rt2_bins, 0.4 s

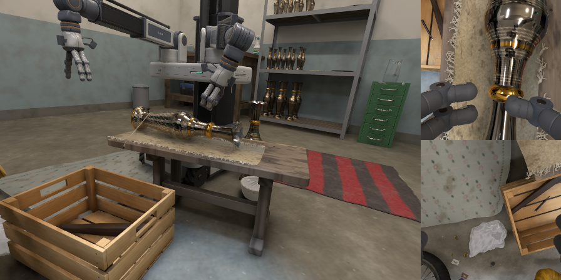R 667 -23 559, 0 0 -100, 0 100 0, 126, tips 0 -75 146, 12 74 147, -12 74 147. L 430 424 480, 7 -39 -92, -97 -26 4, 24, tips 0 21 130, 12 -20 131, -12 -19 130. Camera 1039 886 593, -77 -57 -29, -60 80 6

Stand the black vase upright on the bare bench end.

0 128 128 128 128 128 128 0 128 128 128 128 128 128 128 128 128 108 125 130 123 119 116 207 128 128 128 128 128 128 128 128 128
